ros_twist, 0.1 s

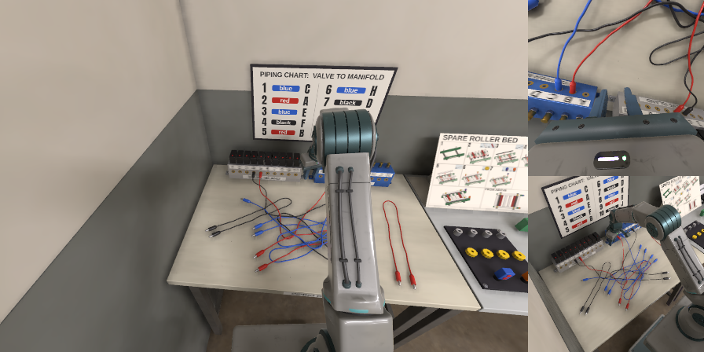R 687 -59 102, 19 5 -98, -26 97 0, 30. Base. Camera 7 148 707, 75 -2 -66, -2 -100 0

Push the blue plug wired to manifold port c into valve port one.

twist: {linear: {x: -0.056, y: 0.274, z: 0.001}, angular: {x: 0.06, y: 0.02, z: 1.10}}
gripper: {position: 0.030}
cmd_vel: {linear: {x: 0.000, y: 0.000}, angular: {z: 0.00}}
